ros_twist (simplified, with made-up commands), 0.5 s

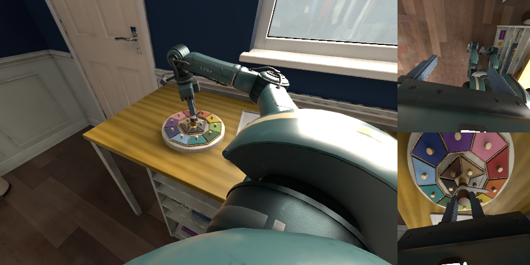R 436 -483 111, -16 -12 -98, 62 -79 0, 26. L 276 312 423, 0 0 -100, 0 -100 0, 110. Base. Head -52 40. Camera 82 -67 447, 47 -60 -64, -79 -61 0

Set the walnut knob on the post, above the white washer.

right_twist: {linear: {x: 0.001, y: 0.000, z: -0.021}, angular: {x: 0.00, y: 0.00, z: 0.00}}
right_gripper: {position: 0.000}
left_twist: {linear: {x: 0.000, y: 0.000, z: 0.000}, angular: {x: 0.00, y: 0.00, z: 0.00}}
left_gripper: {position: 0.110}
cmd_vel: {linear: {x: 0.000, y: 0.000}, angular: {z: 0.000}}
head: {pan: 0.00, tilt: 0.00}
